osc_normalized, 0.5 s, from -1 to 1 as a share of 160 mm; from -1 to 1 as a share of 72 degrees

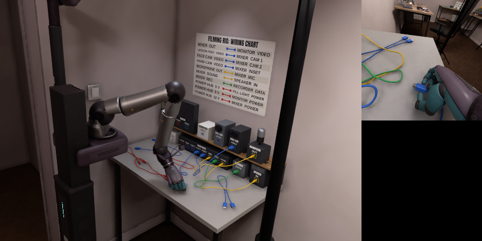R 369 -247 -2, 40 -9 -91, -39 -92 -8, 11, tips 16 27 109, 18 63 108, 6 43 74, -10 41 66, -22 39 59. Base. Camera -594 -1186 858, 66 67 -34, 72 -69 5

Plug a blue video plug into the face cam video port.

[-0.001, 0.002, -0.009, -0.023, 0.008, -0.012, 0.84, 0.005, 0.006, 0.000, 0.000, 0.000, 0.000, 0.007, 0.000, -0.001, 0.000, 0.000, 0.000, 0.000, 0.000, 0.000, 0.000, 0.000, 0.000]
